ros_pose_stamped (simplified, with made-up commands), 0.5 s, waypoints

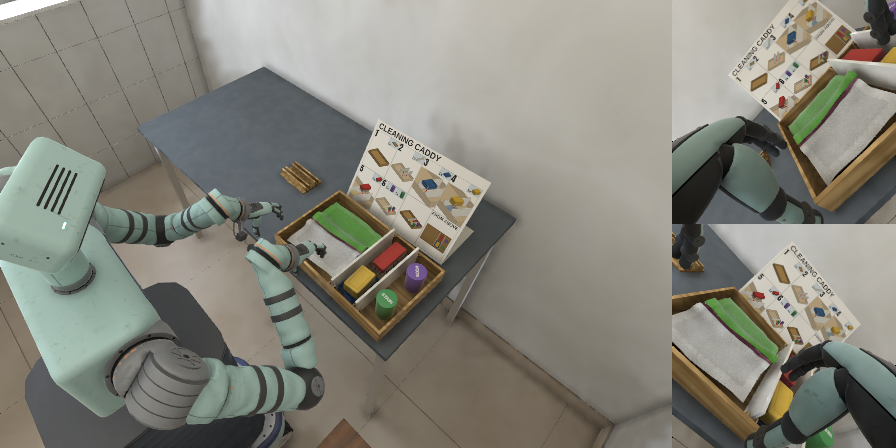R 448 -90 977, 14 0 -99, 99 0 14, 70, tips 12 -2 105, 18 80 105, 4 80 105. L 449 85 978, 14 0 -99, -99 0 -14, 70, tips 12 2 105, 18 -81 106, 4 -80 105. Base. Camera 115 -558 1858, 42 46 -78, 73 -68 0
right_pose: {position: {x: 0.4477, y: -0.0896, z: 0.9774}, orientation: {x: 0.706, y: 0.705, z: 0.051, w: 0.048}}
right_gripper: {position: 0.0698}
right_thumb: {thumb_x: 0.0125, thumb_y: -0.0020, thumb_z: 0.1048}
right_index: {index_x: 0.0179, index_y: 0.0805, index_z: 0.1054}
right_middle: {middle_x: 0.0036, middle_y: 0.0803, middle_z: 0.1051}
left_pose: {position: {x: 0.4486, y: 0.0849, z: 0.9781}, orientation: {x: -0.705, y: 0.706, z: -0.050, w: 0.050}}
left_gripper: {position: 0.0701}
left_thumb: {thumb_x: 0.0125, thumb_y: 0.0021, thumb_z: 0.1046}
left_index: {index_x: 0.0178, index_y: -0.0808, index_z: 0.1056}
left_middle: {middle_x: 0.0035, middle_y: -0.0805, middle_z: 0.1051}
base: {forward: 0.0000, left: 0.0000, turn_left: 0.000}

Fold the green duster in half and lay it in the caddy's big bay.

right_pose: {position: {x: 0.4484, y: -0.0897, z: 0.9772}, orientation: {x: 0.703, y: 0.707, z: 0.053, w: 0.049}}
right_gripper: {position: 0.0701}
right_thumb: {thumb_x: 0.0131, thumb_y: -0.0021, thumb_z: 0.1051}
right_index: {index_x: 0.0179, index_y: 0.0807, index_z: 0.1054}
right_middle: {middle_x: 0.0036, middle_y: 0.0805, middle_z: 0.1051}
left_pose: {position: {x: 0.4493, y: 0.0850, z: 0.9778}, orientation: {x: -0.705, y: 0.706, z: -0.048, w: 0.054}}
left_gripper: {position: 0.0700}
left_thumb: {thumb_x: 0.0126, thumb_y: 0.0016, thumb_z: 0.1045}
left_index: {index_x: 0.0177, index_y: -0.0810, index_z: 0.1057}
left_middle: {middle_x: 0.0036, middle_y: -0.0807, middle_z: 0.1057}
base: {forward: -0.0004, left: 0.0000, turn_left: 0.000}
